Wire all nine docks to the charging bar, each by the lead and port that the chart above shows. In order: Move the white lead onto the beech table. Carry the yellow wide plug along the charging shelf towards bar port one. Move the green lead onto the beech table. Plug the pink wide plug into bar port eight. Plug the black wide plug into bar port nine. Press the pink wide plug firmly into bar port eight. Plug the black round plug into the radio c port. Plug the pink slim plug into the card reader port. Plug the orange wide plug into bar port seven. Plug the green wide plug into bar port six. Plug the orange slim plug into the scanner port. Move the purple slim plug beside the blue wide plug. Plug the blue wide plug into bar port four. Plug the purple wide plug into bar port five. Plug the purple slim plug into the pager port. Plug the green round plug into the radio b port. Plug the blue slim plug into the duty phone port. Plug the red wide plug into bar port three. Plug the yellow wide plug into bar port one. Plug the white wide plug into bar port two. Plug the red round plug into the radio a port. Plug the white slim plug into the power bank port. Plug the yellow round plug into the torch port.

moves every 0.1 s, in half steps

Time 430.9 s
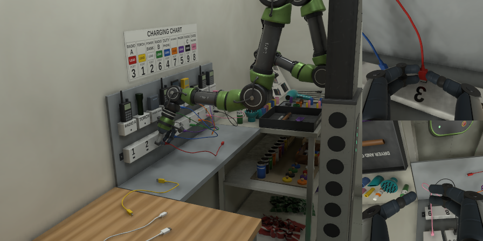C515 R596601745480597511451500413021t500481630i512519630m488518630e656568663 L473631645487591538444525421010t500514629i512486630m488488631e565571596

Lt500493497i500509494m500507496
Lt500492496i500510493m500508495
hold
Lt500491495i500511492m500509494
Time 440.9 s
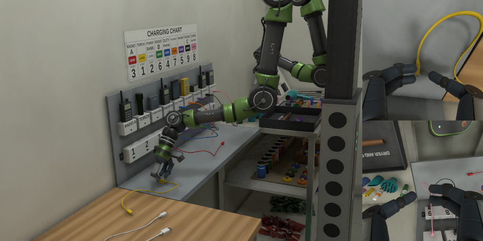C515 R596601745480597511451500413021t500481630i512519630m488518630e656568663 L469650594482598511453501412020t500519629i512482630m488481631e570572590

L504504511488500482500
L503504516485500477500
L503506516485498477500
L502512508
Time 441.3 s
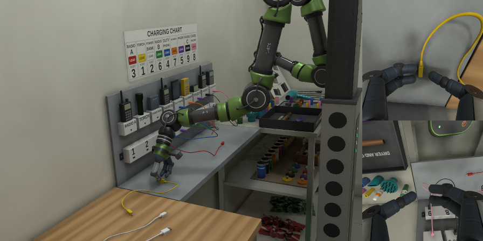C515 R596601745480597511451500413021t500481630i512519630m488518630e656568663 L470651596493600503454500411020t500519629i512482630m488481631e563571592

L500518502
L501518496500500498500
L498512492
L498504488
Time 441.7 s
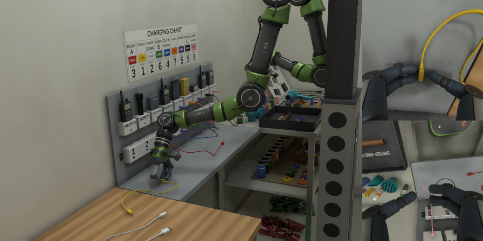C515 R596601745480597511451500413021t500481630i512519630m488518630e656568663 L470654596497600501454500411020t500519629i512482630m488481631e560570593

L495500487
L493498487
L493496487
L493496485
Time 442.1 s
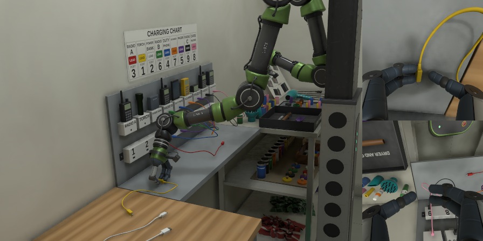C515 R596601745480597511451500413021t500481630i512519630m488518630e656568663 L469654593497600501454500411020t500519629i512482630m488481631e559570592

L495496485
L495496487
L498494488
L501490496503504504500
